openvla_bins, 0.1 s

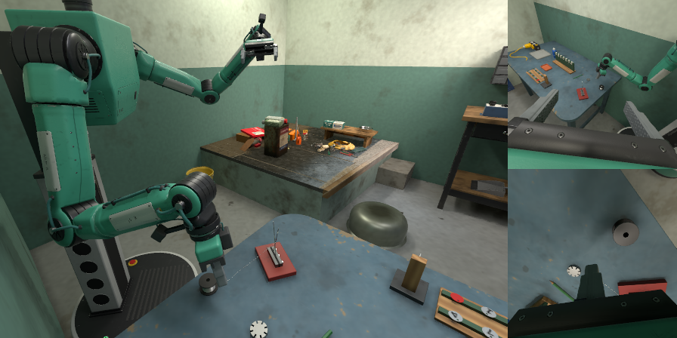R -71 241 527, 22 93 31, -22 -26 94, 0. L 19 -408 890, -4 75 -66, -99 4 10, 110. Camera 527, 0 -91 -41

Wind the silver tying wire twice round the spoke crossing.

118 121 143 132 135 133 0 128 128 128 128 128 128 255
